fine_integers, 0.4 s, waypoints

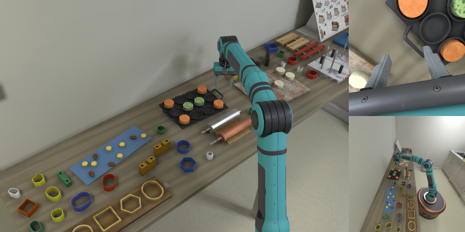R 555 -649 84, 0 0 -100, 86 51 0, 57. Camera 79 742 1181, 35 -65 -67, -88 -48 0
55475,-64855,8405,-15623,-27248,-24,5684

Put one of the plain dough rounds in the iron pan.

46296,-78343,6902,-10353,-29636,15,5684
